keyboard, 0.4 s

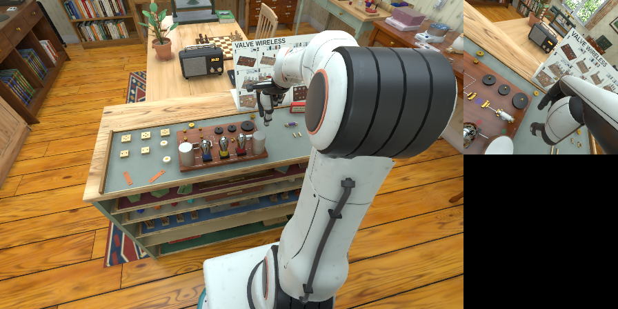R 130 564 653, 6 99 -9, -19 10 98, 21, tips 21 37 176, 22 97 179, 9 62 104, -14 59 91, -31 56 82. Base. Camera 673, 0 77 63, 100 0 0

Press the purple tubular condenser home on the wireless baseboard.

> d81 f21 w33 i4 j3 z4 index 0 -2 -1 middle 0 0 3 ring 1 -2 3 little 1 -1 2
